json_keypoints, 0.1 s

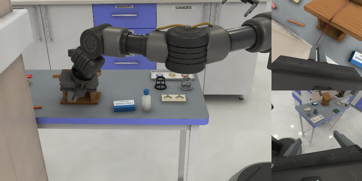R 451 -103 233, 5 85 -53, 92 17 36, 110. L 503 757 77, 58 1 -82, -35 -90 -25, 6. Camera -315 1193 580, 66 -58 -47, -67 -74 -2
{"right": {"points": [444.0, -204.8, 296.4, 391.0, -113.8, 209.5, 510.1, -92.1, 256.8]}, "left": {"points": [433.8, 756.2, 175.3, 498.8, 745.2, 74.1, 507.9, 769.0, 80.8]}}

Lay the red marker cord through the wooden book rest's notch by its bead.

{"right": {"points": [444.1, -205.2, 296.3, 391.1, -114.2, 209.5, 510.2, -92.5, 256.8]}, "left": {"points": [458.0, 742.3, 158.0, 519.1, 730.7, 54.9, 527.9, 747.9, 60.1]}}
